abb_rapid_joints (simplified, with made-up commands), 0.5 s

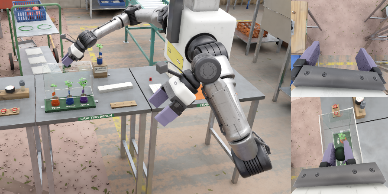R joints 40 74 -59 108 40 -41 -132, 540 -437 271, 71 3 -70, 4 -100 0, 23. L joints -11 56 63 140 -99 106 13, 301 482 527, 70 -1 -71, -9 -99 -7, 94. Torso joints 502. Camera 547 1211 1020, -23 -83 -51, -97 24 5
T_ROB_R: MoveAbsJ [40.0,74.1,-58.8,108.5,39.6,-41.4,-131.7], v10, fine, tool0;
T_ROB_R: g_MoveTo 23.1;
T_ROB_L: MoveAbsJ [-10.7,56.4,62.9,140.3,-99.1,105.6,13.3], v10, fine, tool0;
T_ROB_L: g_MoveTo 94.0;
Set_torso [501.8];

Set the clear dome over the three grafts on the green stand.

T_ROB_R: MoveAbsJ [36.5,71.3,-59.9,104.7,34.1,-37.8,-129.0], v100, fine, tool0;
T_ROB_R: g_MoveTo 16.7;
